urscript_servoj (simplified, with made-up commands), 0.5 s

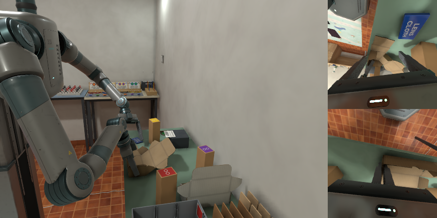R joints 22 25 -66 117 14 -93 67, 443 -61 26, 31 2 -95, -4 100 0, 7. L joints 34 62 -79 109 96 -24 -42, 443 210 63, 17 -74 -66, 89 40 -22, 122. Torso joints 885. Base. Camera 381 -886 619, 21 93 -31, 98 -21 3
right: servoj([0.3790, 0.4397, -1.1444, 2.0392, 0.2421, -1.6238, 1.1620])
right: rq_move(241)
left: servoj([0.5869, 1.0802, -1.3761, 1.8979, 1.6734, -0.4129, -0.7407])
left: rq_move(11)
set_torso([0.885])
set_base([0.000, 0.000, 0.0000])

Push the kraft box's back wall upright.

right: servoj([0.3794, 0.4394, -1.1431, 2.0367, 0.2460, -1.6229, 1.1613])
right: rq_move(247)
left: servoj([0.4896, 0.8933, -1.2033, 1.7035, 1.8769, -0.6353, -1.3976])
left: rq_move(1)
set_base([0.000, 0.000, -0.0001])
